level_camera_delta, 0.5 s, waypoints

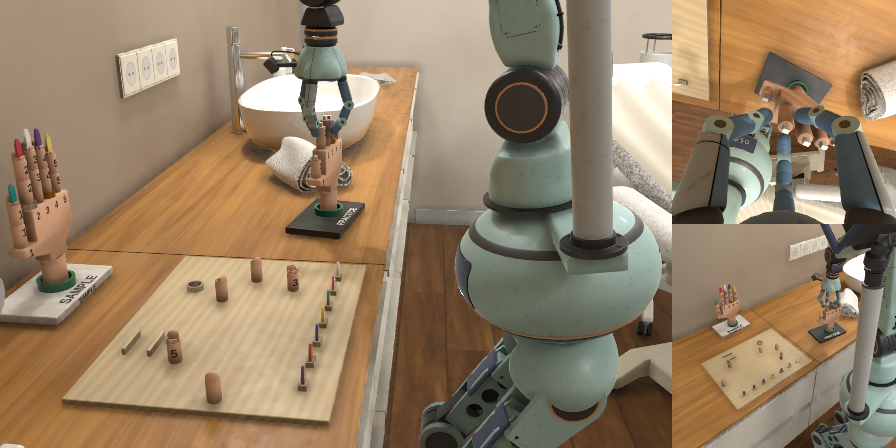R -31 281 1232, -2 100 1, 37 -1 93, 31, tips 0 -23 146, 20 12 146, -20 12 147. Base. Camera 482, 0 36 93, 100 1 0

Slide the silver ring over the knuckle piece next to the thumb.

R496483493500500500501t500500500i500500500m499500500 B500500500
